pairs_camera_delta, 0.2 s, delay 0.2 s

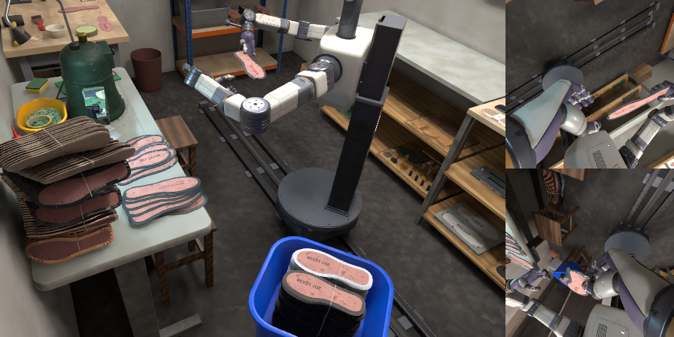R -37 -543 1842, 7 64 -77, -10 77 63, 0, tips 15 36 124, 21 51 125, 4 51 125, -12 47 122, -27 49 109. L -89 -357 1626, 74 -42 52, 12 -68 -72, 40, tips 15 -19 125, 21 -74 125, 4 -74 125, -12 -75 122, -28 -77 109. Base. Camera 1706, 6 -76 -65

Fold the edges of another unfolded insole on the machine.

R: position x=-1 y=+0 z=+0 rotation rx=+0.0 ry=+0.0 rz=+0.0 grip=+1 thumb thumb_x=+1 thumb_y=+12 thumb_z=-4 index index_x=-1 index_y=-7 index_z=-3 middle middle_x=+0 middle_y=-4 middle_z=-2 ring ring_x=+0 ring_y=+1 ring_z=+0 little little_x=-1 little_y=+0 little_z=+0 | L: position x=-1 y=+0 z=+0 grip=+1 thumb thumb_x=+0 thumb_y=+0 thumb_z=-1 index index_x=+0 index_y=+0 index_z=+0 middle middle_x=+0 middle_y=+0 middle_z=+0 ring ring_x=+0 ring_y=+0 ring_z=+0 little little_x=+0 little_y=+0 little_z=+0 | base forward=-5 left=+4 turn_left=+6.0
